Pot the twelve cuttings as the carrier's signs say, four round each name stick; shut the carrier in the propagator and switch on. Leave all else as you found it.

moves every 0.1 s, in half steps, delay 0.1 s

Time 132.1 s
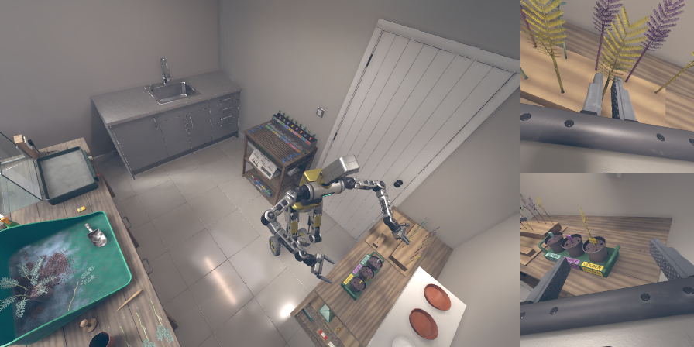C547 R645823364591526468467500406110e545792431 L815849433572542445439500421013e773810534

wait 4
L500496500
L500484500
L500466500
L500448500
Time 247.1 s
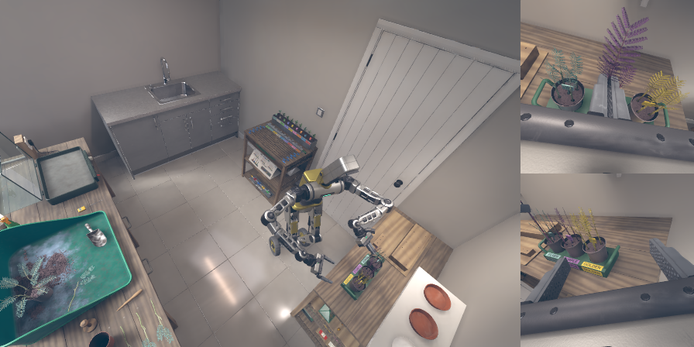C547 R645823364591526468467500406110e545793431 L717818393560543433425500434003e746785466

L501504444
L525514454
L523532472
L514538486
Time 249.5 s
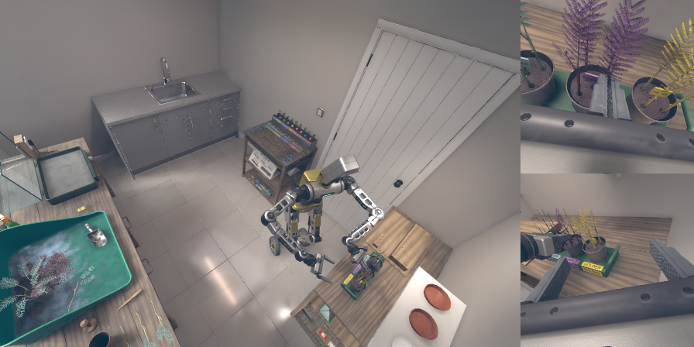C547 R645823364591526468467500406110e545793431 L716848380560543432425500434003e738803459

hold
hold
L500502500
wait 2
R506506498503502501460 L500502500500500500510
R509510496506504500460
R513514495509504501460 L502500499
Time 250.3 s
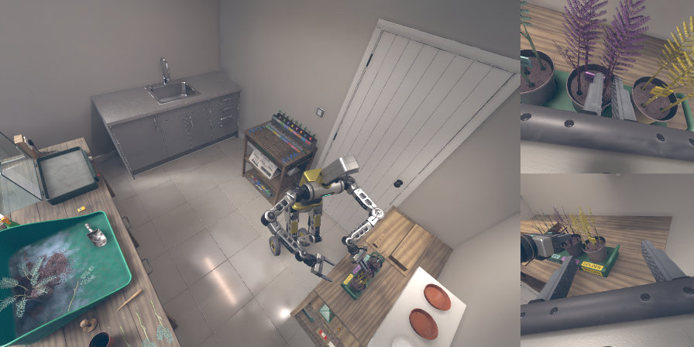C547 R646824364591526467466501406074e545793431 L716849380560543432425500434013e738803459

R517518493512506502468 L501498502
R522522491513508501500 L495494509e497490497
R525526492515510500500 L487490516
R527530492518510502500 L476480531
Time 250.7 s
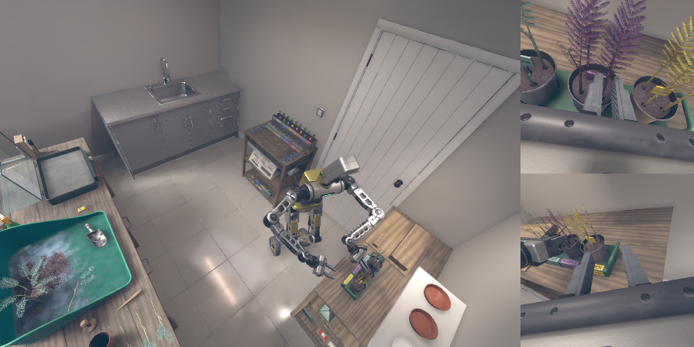C547 R650828362589530465461509408038e549792428 L716848381560543433425500434013e738802459

R529530491519510503500 L478476547
R528528489518510502500 L502478555
R528530489518512502500 L532488560
R529532491518512502500 L559494563500500500500
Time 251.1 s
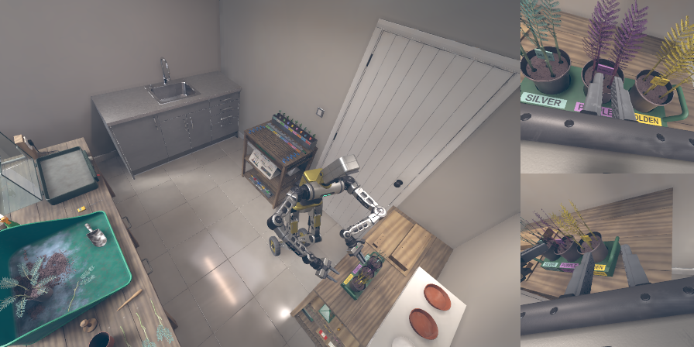C547 R656834360586535463454521413038e555791423 L714843391560543432425500434013e740799461

R529530491518510502500 L573496566
R529530491519510503500 L580498567498500501500
R528530489519512503500 L580502567499502503500
R528528489518512502500 L578510562496502512500
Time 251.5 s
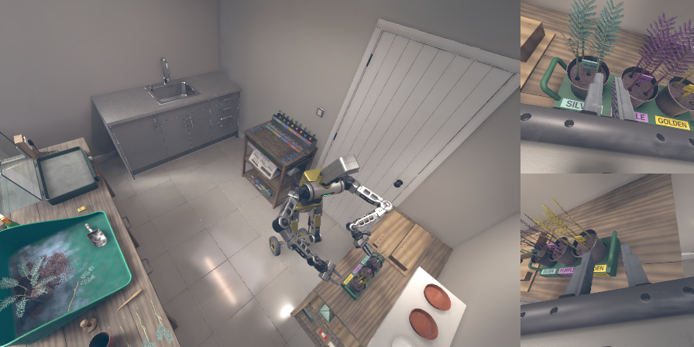C547 R662841358582542462447531421038e563789419 L729843406559543431424499434013e755797474

R529530491518510502500 L573518553494502522500e566498607
R529530491516510502500 L562524542492504529500e553500608
R527530492516510502500 L551526531491504532500
R527530492518510502500 L542526524492504533500
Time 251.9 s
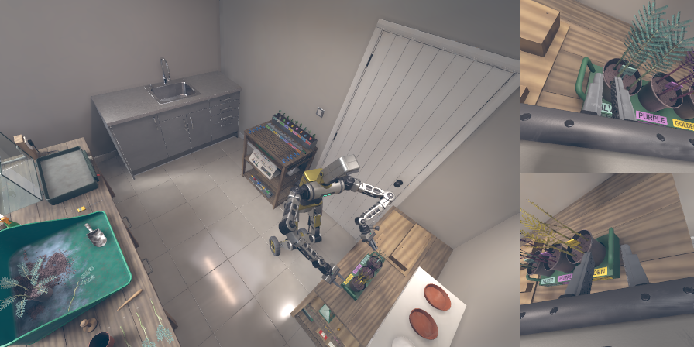C547 R669847356579548461441540430038e573788415 L744847416549549428424483437013e769797496

R527528492518510502500 L537526518492504533500
R523522493514510503500 L534526515492504533500
R517518493512508502500 L529526512492504533500
R513514495509506501500 L523520510494504528500
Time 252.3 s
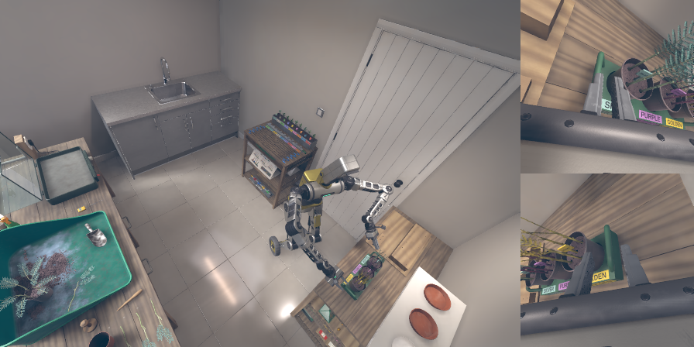C547 R674853354575554462436547440038e582787413 L752852420534554423430461441013e774799515

R511514496507504502500 L518514508495504521500
R507508497504502500500 L510508505496502512500
hold
hold
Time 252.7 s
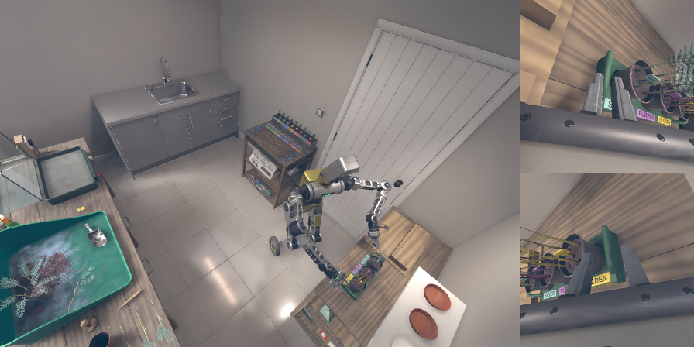C547 R676855353574556463434550444038e587787412 L755855421525556421434450444013e775800524

hold
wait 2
R507506497 L503506490500500500525
R519514493 L505514481
R535526484 L512526465
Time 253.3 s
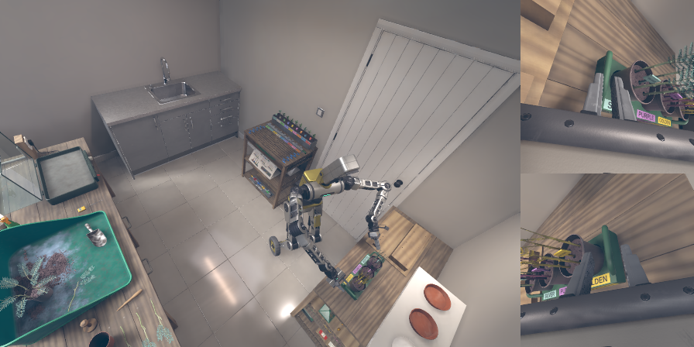C547 R677856353574555463434550443038e587787412 L755856420525556421434450444028e775800523

R543534479 L515532456
R541532479 L515532456
R536526483 L511528463
R527518487 L509520473
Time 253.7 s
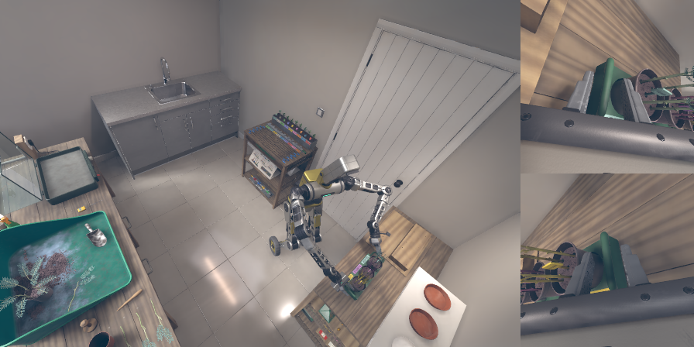C547 R685862349574556463434550444038e597794411 L758862411525556421434450444038e774802515

R520514490 L507514480
R509508494 L505506490
hold
hold
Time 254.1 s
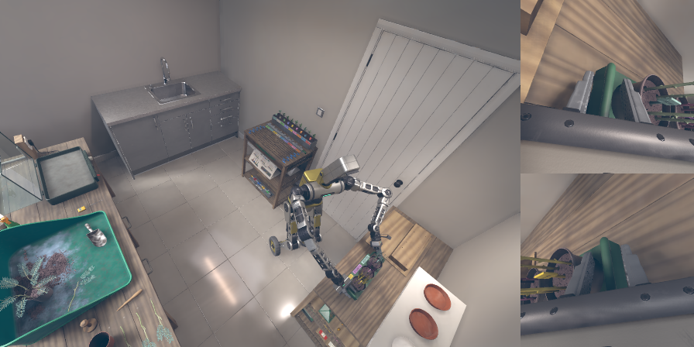C547 R689865347574556463434550444038e603798412 L759865408525556421434450444038e773804510

hold
R500500500500500500462 L500500500500500500462
hold
hold
hold
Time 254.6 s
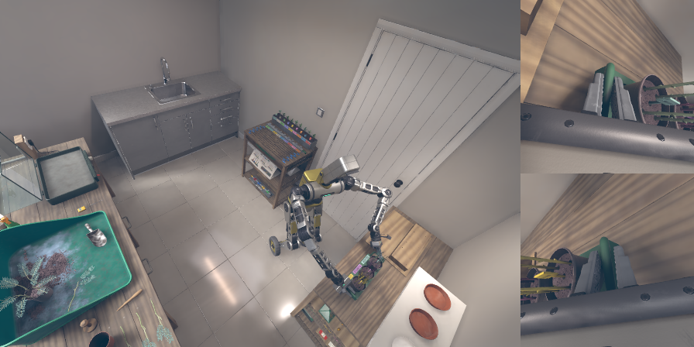C547 R689864347575555463435550443011e603798412 L759865408525556421434450444012e773804510

R499500498
hold
hold
R499492498 L500494500
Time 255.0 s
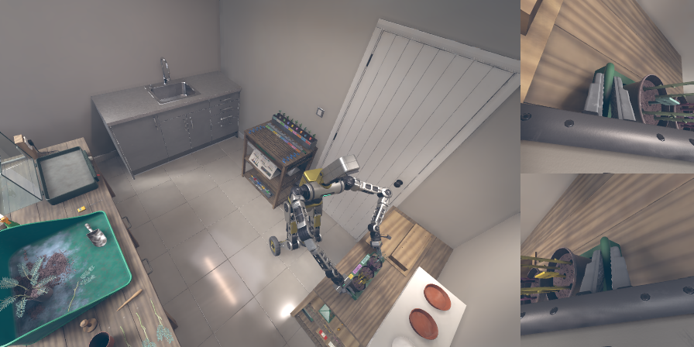C547 R689865347574555463434550444011e603798412 L759865408525556421434450444012e773804510

R497482499 L500484500
R494462500500502500500 L498464501
R487448505 L496448500499502498500e504474509
R465450516499508498500 L486450497499508498500e502476506
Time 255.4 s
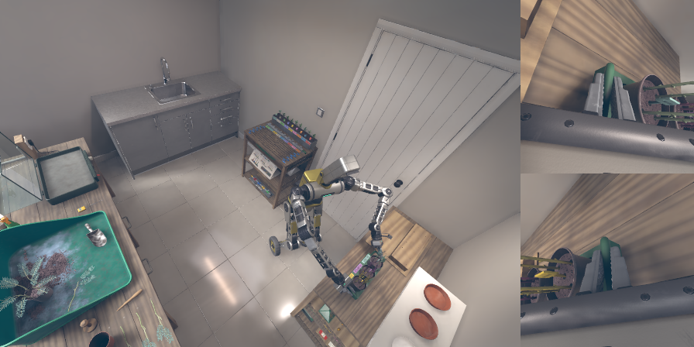C547 R688860347574556463434550444011e603795412 L759860407525556421434450444012e773802511

R444464526500514500500 L476462494499514498500e502482506
R430476536500518500500 L467476494500516500500e501486497
R425484538500520500500 L464484491498518501500
R424490541500520500500e415488514 L461492489498518501500
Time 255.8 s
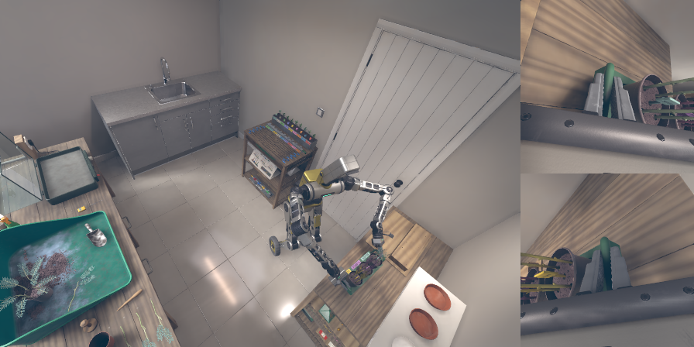C547 R677854354569556455428550452012e590785412 L753854406516557419428451451012e774798512

R424488543500520500500 L461490488497518499500
R425488545500520500500 L461490488497520499500
R427490544502518499500e418508526 L461490488498518501500
R428492546502518499500e421518529 L458490486498518501500
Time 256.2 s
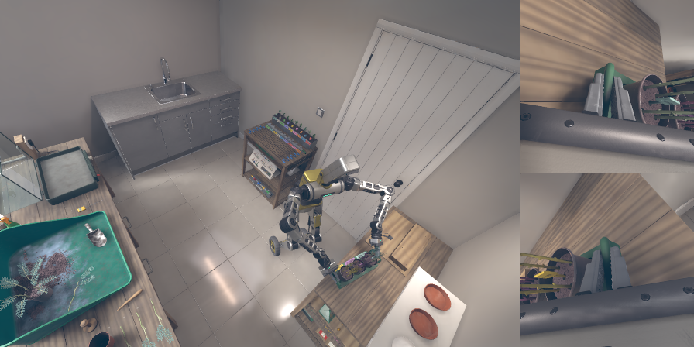C547 R661852363562555444422549462012e573783416 L745852403504556417422450462012e773796509

R428492546500520500500e419528534 L457490485497518499500
R430492547500520500500e420534538 L456490485497518499500
R433492548500518500500e430530541 L456490487498518501500
R435490547500518500500 L456488485498518501500
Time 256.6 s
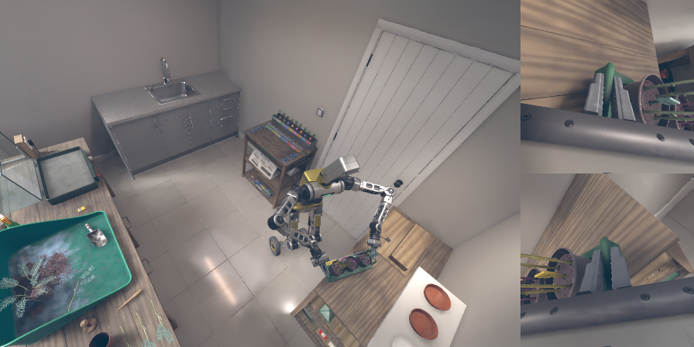C547 R647851372553555436417550474012e556789423 L735851400492556418417450474012e772794505

R440492545502518499500 L458492486498516501500
R455492533502512499500 L468492489497512499500
R470496523500508500500 L480494493497508499500
R485498512 L492496497
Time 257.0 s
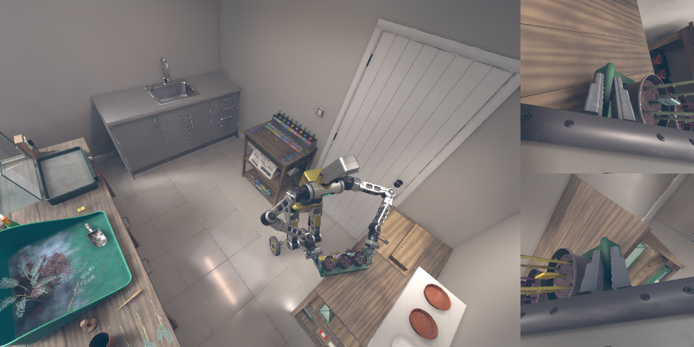C547 R636849380546555430415550484012e545792431 L727850398482556419415450484012e771792500

hold
R499498503 L503496501
hold
hold
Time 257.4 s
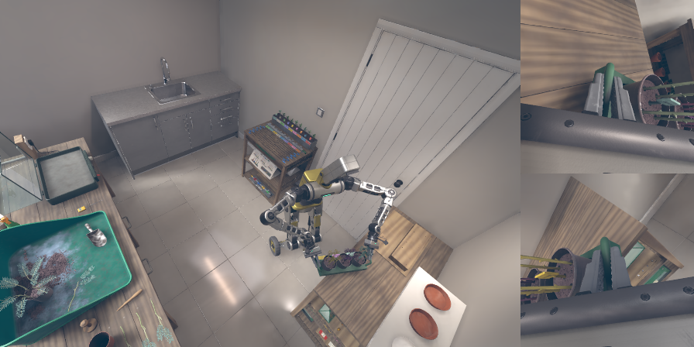C547 R635849381545555429415550485011e544793432 L726850397481556419415450485012e770792499

R499490503e497496503 L503488501e501492502
R498476501e497482503 L503474501e501478502
R498460501e499462503 L502458499e501462502
R498448501e497456503 L502446499e501454502
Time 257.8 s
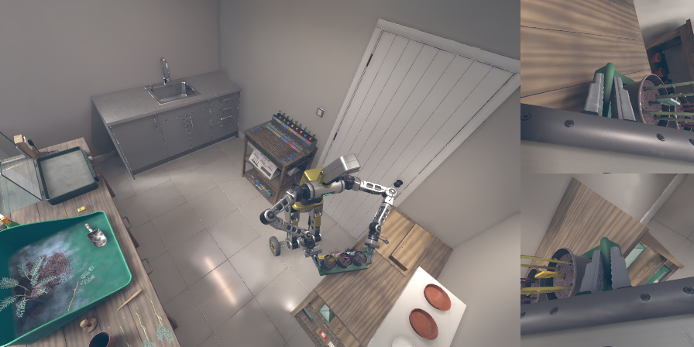C547 R635846381545555430415550485011e544791432 L726846398481556419415450485012e770789499

R501446502e497454503 L504444500e501452504
R499450503e499454503 L503448501e501456504
R499456503e498458501 L503456501e501462504
R501456502e498458501 L502454499e501460502
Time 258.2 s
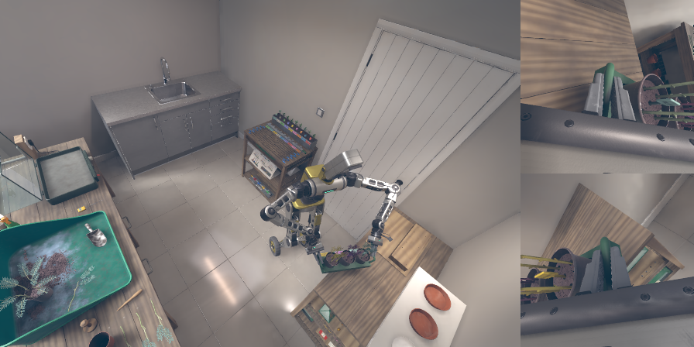C547 R634835381545555430415550485011e543781433 L726836398481556419415450485012e770779499

R500454500e500456500 L504452499e501460502
R500456500e500454500 L503454501e501460502
R499464503e500458500 L503462501e501466502
R499478503e502470499 L503476501e503480501
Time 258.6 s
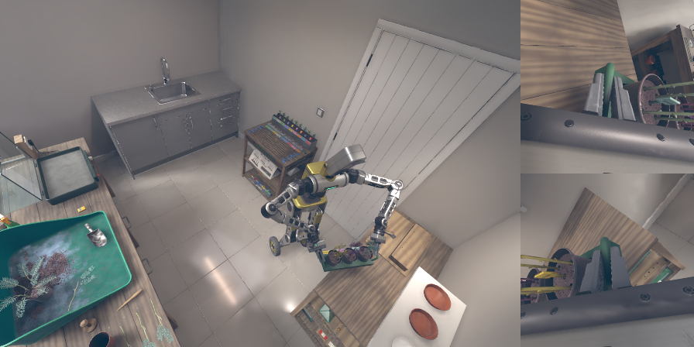C547 R635826381545555430415550485011e543772433 L726827398481556419415450485012e770770499

hold
R499498503
hold
hold
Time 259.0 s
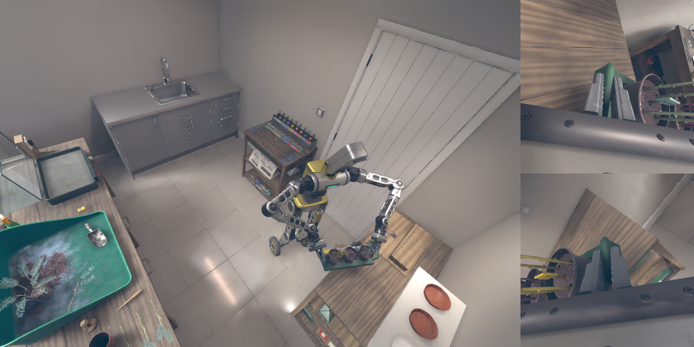C547 R635825381545555430415550485011e544769432 L726825397481556419415450485012e770767499

hold
B500500498
B500500493
B500500485
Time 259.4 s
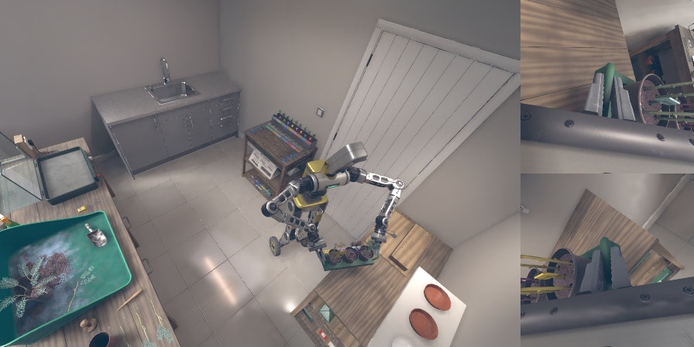C547 R634825381544555429415550485011e544769432 L726825397481556419415450486012e770767499

B501500477
R496498501 L500496500 B501500468
B501500460
R496498501502500499500 L500496500 B501500452
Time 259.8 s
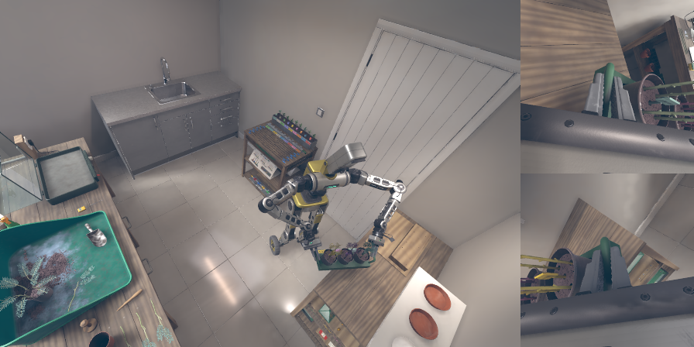C547 R624825382539555426414550492011e538769439 L716825391475556421414450492012e769767491

B501500446
B501500440
L502496499 B501500434
B502500429
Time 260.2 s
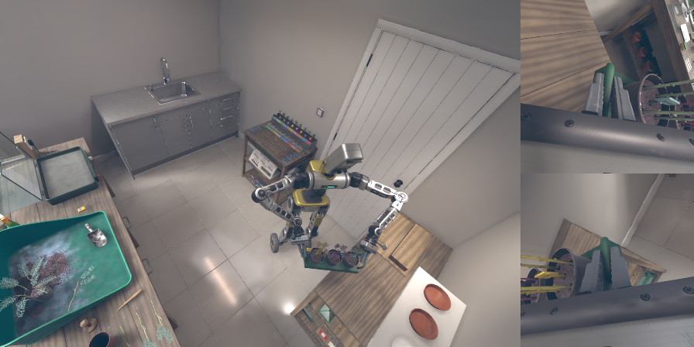C547 R602825387526555421414550506011e527769456 L694825380462556427414450507012e763767471

R497498503 L500496500 B502500425
B502500421
B501500418
B501500417
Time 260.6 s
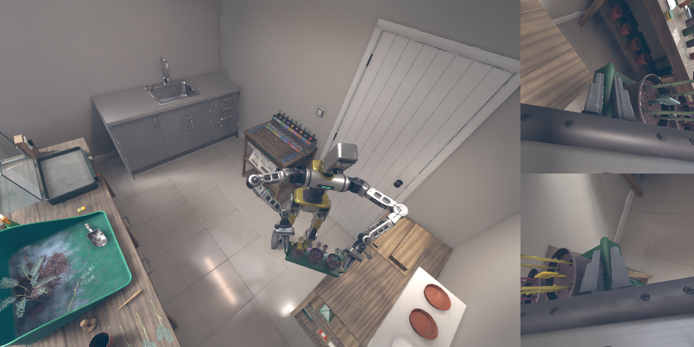C547 R573825399507555417417550526011e517769483 L661825371446556437417450526012e750767444

B502499416
B502499416
B502500417
R501496504 B502500420
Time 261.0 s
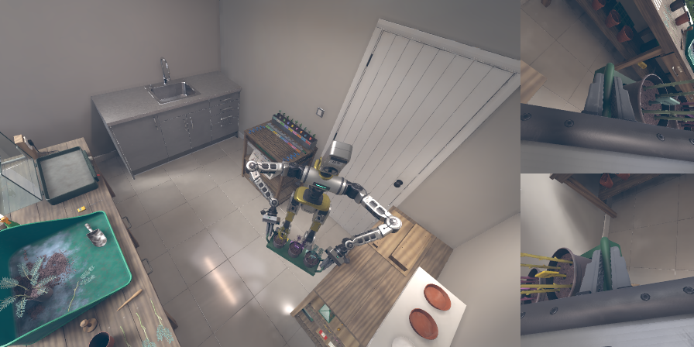C547 R546825420486555418427550546011e513769515 L625825371432556453427450546012e729767419

B502500422
B501500425
B501500430
B501500435
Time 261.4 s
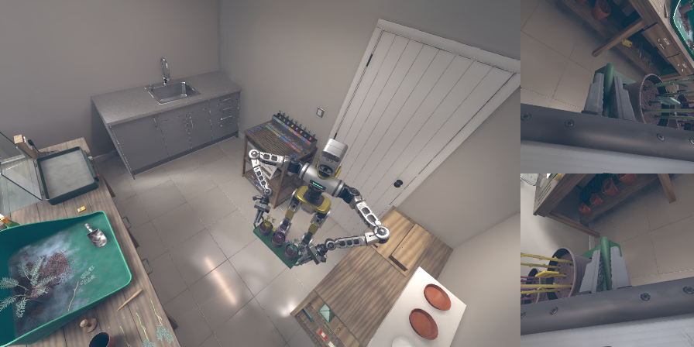C547 R527825444468555423439550561011e516769545 L592825378423556470439450562012e704767401

R503498501 B501500441
L503496497 B501500447
B501500454
B501500461
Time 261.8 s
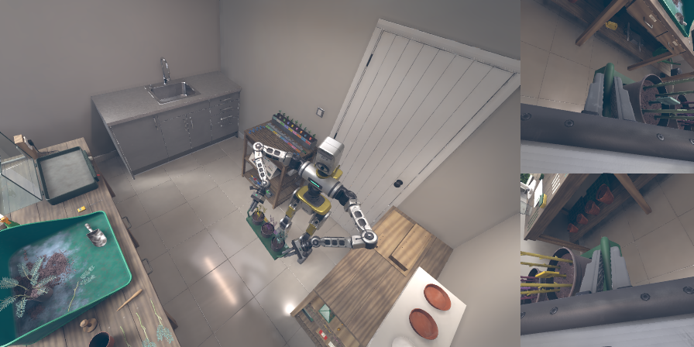C547 R516825465455555430451550571011e524769567 L569825389419556483451450571012e683767392

R502498499 L503496497 B501500469
B501500478
L503496497 B500500487
R503498501 L506496498 B500500494
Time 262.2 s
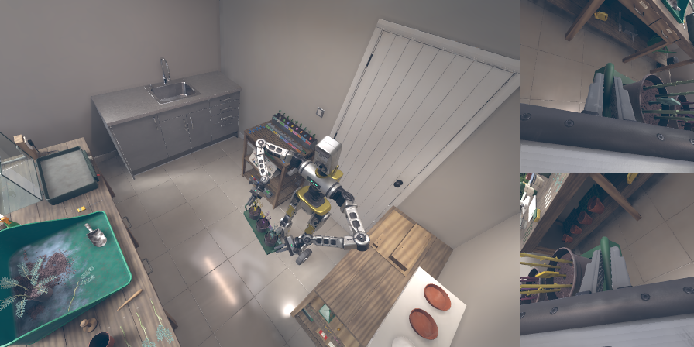C547 R513825475450555434457550575011e529769578 L559825395418556490457450575012e671767388

B502500496
B506500493
B510500488
B514500482
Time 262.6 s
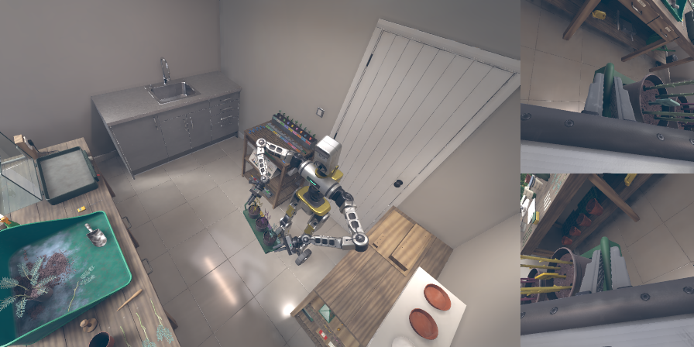C547 R511825476448555434458550575011e530769579 L556825395418556491458450576012e668767387

R501498502 L499496498 B518500476
R499498503 B522499471
R499498503 L497496499 B526499466
B530499462
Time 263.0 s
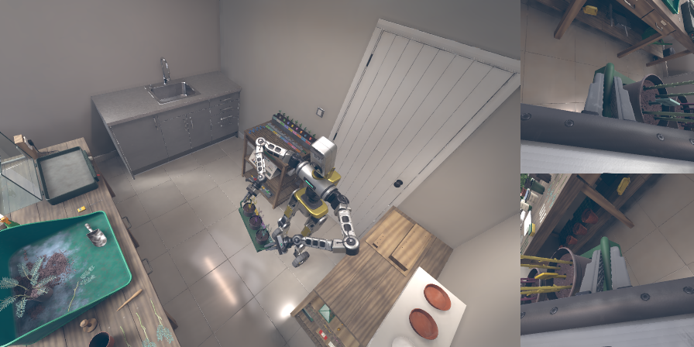C547 R502825481444555439464550578011e528769582 L541825397417556497464450579012e654767381

B534499457
B537498452
R501500504 L500498500 B540498448
B543498444
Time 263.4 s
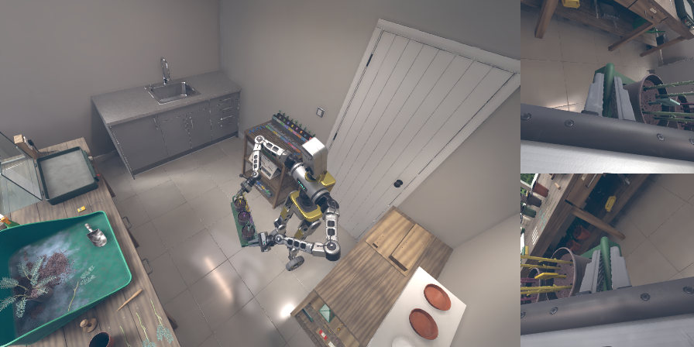C547 R487825492436555447475550583011e527769588 L514825403418556509475450583012e625767373

B547497439
R501498502 L499496498 B550497435
B553497432
B555497429
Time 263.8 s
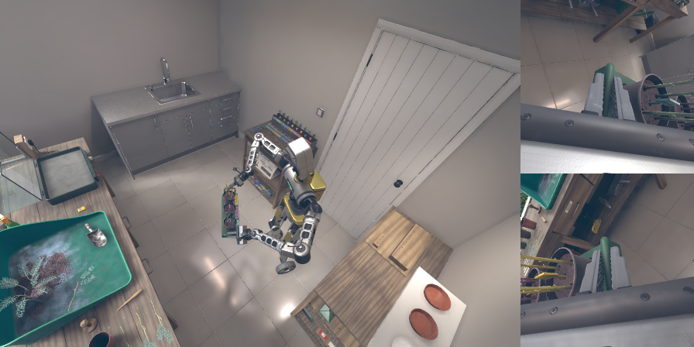C547 R469825510427555460490550586011e526769596 L479825417421556524491450586012e584767367

B557496426
B559495424
B561495421
B563495418
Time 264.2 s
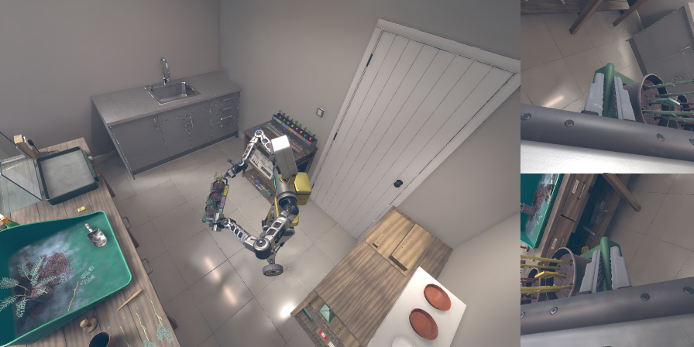C547 R452825535420555477510550586011e526769606 L441825442428556541510450586012e533767370

B564495416
B565495416
B566495415
B567495413
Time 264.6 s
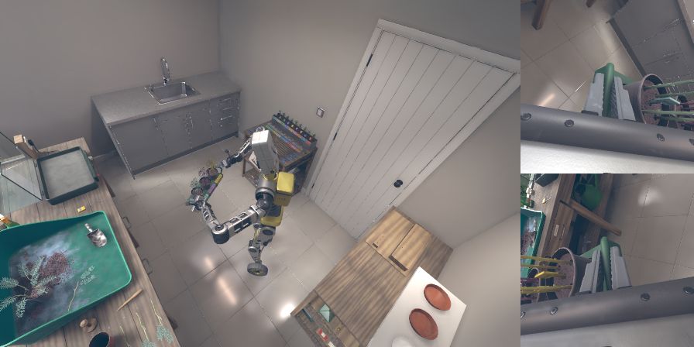C547 R439825567417555497531550581011e530769617 L406825480440556557531450581012e478767387

B567495412
L500496500 B567495412
B567494413
R504498500 B567494413
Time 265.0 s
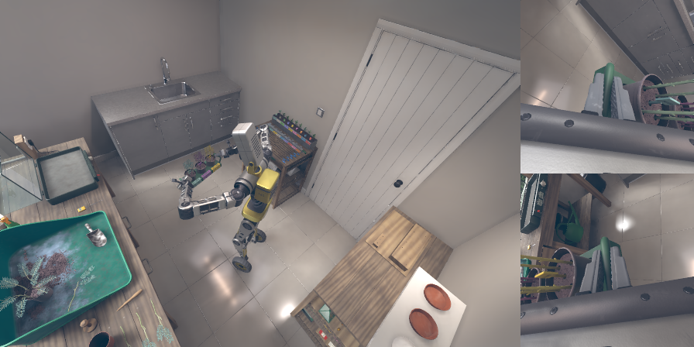C547 R436825602419555519551550570011e536769627 L381825527457556571551450570012e426767418

B567495414
B566495415
B565495416
B563495418
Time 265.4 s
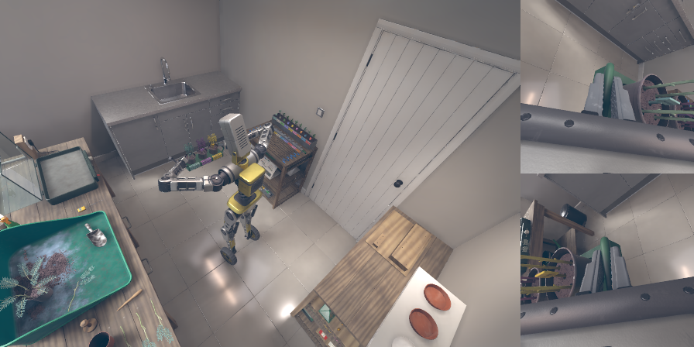C547 R441825637426555539567550555011e545769635 L369825578477556580567450555012e385767462

B561496420
B559496422
B558496425
B556496428
